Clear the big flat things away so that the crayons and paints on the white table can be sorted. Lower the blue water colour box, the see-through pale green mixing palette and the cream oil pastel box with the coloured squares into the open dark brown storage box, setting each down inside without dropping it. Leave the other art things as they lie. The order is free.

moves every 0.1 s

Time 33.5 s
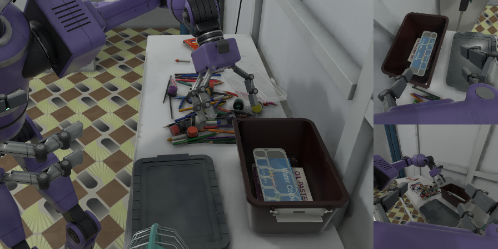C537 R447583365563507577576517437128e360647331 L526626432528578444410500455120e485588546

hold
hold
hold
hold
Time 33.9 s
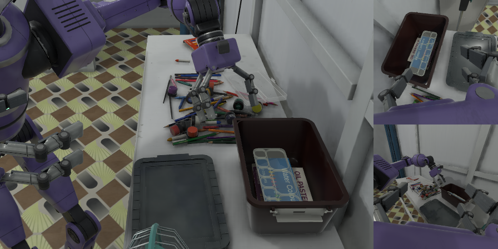C537 R447583365563507577576517437128e360647331 L526626432528579445410500455120e485588546

hold
hold
hold
hold
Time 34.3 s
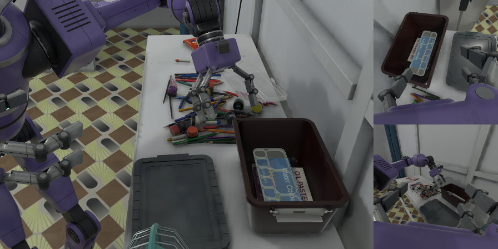C537 R447583365563507577576517437128e360647331 L526626432528579445410500456120e485588546

done
